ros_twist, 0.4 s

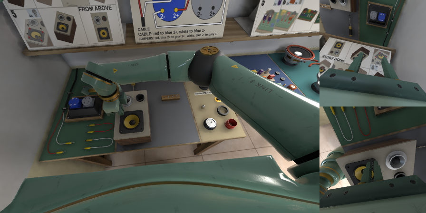R 385 142 140, 0 -1 -100, 100 2 0, 8. L 578 422 473, 23 -11 -97, 3 99 -11, 53. Base. Head -5 59. Camera 126 -5 596, 51 -4 -86, -9 -100 0

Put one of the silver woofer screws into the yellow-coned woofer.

right_twist: {linear: {x: 0.001, y: 0.000, z: -0.023}, angular: {x: 0.00, y: 0.00, z: 0.00}}
right_gripper: {position: 0.000}
left_twist: {linear: {x: 0.000, y: 0.000, z: 0.000}, angular: {x: 0.00, y: 0.00, z: 0.00}}
left_gripper: {position: 0.053}
cmd_vel: {linear: {x: 0.000, y: 0.000}, angular: {z: 0.000}}
head: {pan: 0.00, tilt: 0.00}
